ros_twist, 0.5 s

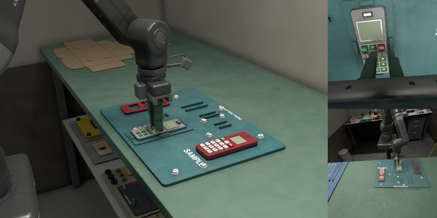R 486 147 44, 0 0 -100, 7 -100 0, 20. Base. Camera 197 -777 507, 29 87 -40, 94 -35 -6

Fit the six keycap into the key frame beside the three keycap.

twist: {linear: {x: 0.237, y: 0.018, z: -0.001}, angular: {x: -0.01, y: -0.01, z: -0.49}}
gripper: {position: 0.020}
cmd_vel: {linear: {x: 0.000, y: 0.000}, angular: {z: 0.000}}
